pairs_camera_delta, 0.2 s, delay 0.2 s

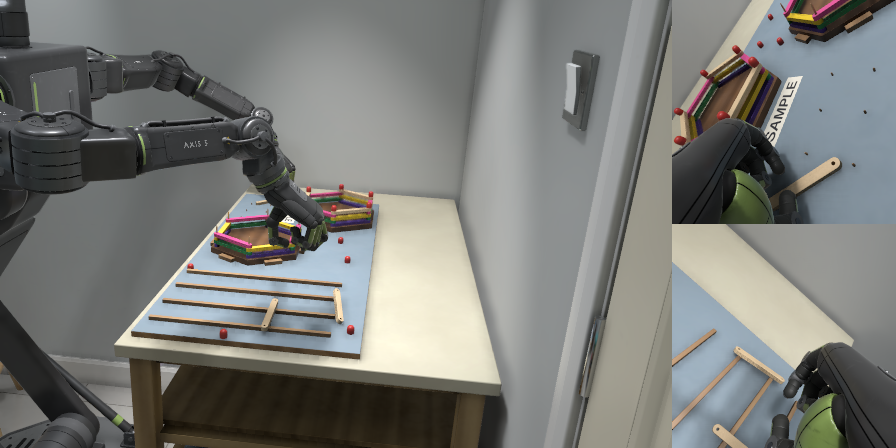R -74 48 1092, -19 89 40, 98 15 13, 9, tips 18 30 106, 18 64 108, 7 44 74, -10 40 66, -22 39 60. L -175 -79 1765, -6 94 33, -64 -29 71, 8, tips 18 -30 106, 18 -63 108, 7 -43 74, -9 -40 66, -22 -39 60. Base. Camera 557, 5 -94 -34

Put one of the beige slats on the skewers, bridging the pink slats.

R: position x=+0 y=+0 z=+0 rotation rx=+0.1 ry=+0.0 rz=+0.0 grip=+1 thumb thumb_x=+0 thumb_y=+0 thumb_z=+0 index index_x=+0 index_y=+0 index_z=+0 middle middle_x=+0 middle_y=+0 middle_z=+0 ring ring_x=+0 ring_y=+0 ring_z=+0 little little_x=+0 little_y=+0 little_z=+0 | L: position x=+0 y=+2 z=+1 rotation rx=+0.2 ry=+0.0 rz=+0.0 grip=+1 index index_x=+0 index_y=+0 index_z=+0 middle middle_x=+0 middle_y=+0 middle_z=+0 ring ring_x=+0 ring_y=+0 ring_z=+0 little little_x=+0 little_y=+0 little_z=-1 | base forward=+0 left=+0 turn_left=+0.0
